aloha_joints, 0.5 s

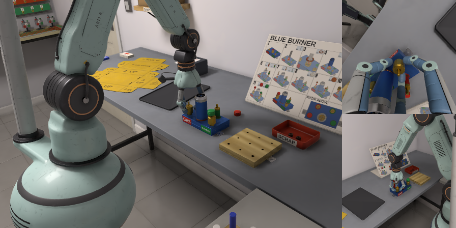R joints 7 18 123 2 32 -14, 380 -46 918, -1 0 -100, 100 10 -1, 32, tips 0 -25 146, 22 6 146, -17 18 146. Torso joints 276. Base. Camera -367 -664 1404, 64 61 -46, 65 -75 -9
[0.117, 0.311, 2.142, 0.033, 0.562, -0.240, 0.23, 0.000, -0.025, 0.146, 0.022, 0.006, 0.146, -0.017, 0.018, 0.146, 0.276, 0.000, 0.000, 0.000]

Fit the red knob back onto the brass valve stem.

[0.117, 0.283, 2.137, 0.031, 0.595, -0.336, 0.28, 0.000, -0.028, 0.146, 0.024, 0.014, 0.147, -0.024, 0.015, 0.147, 0.276, 0.000, 0.000, 0.000]
